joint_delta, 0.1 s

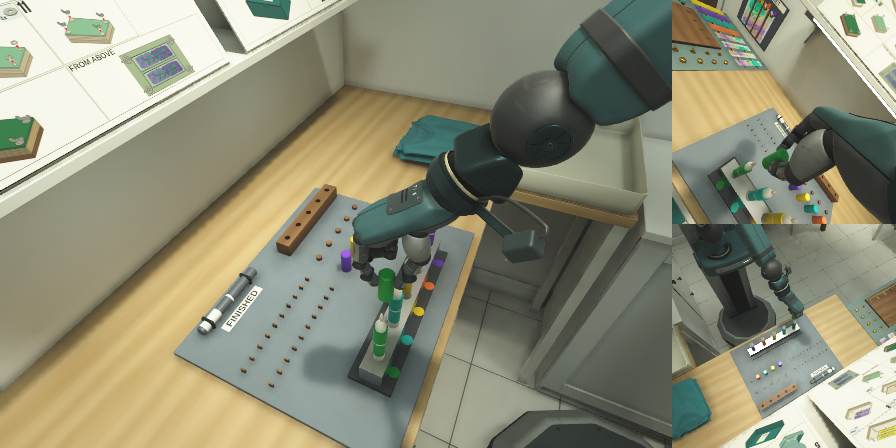R joints -18 18 123 2 -1, 538 173 1017, 0 -1 -100, 95 32 0, 7, tips 15 31 124, 16 60 125, 7 45 62. Torso joints 682. Camera 434 451 1383, 38 -62 -68, -87 -49 -4

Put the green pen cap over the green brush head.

R490520504477506493t501510497i501490497m500500500
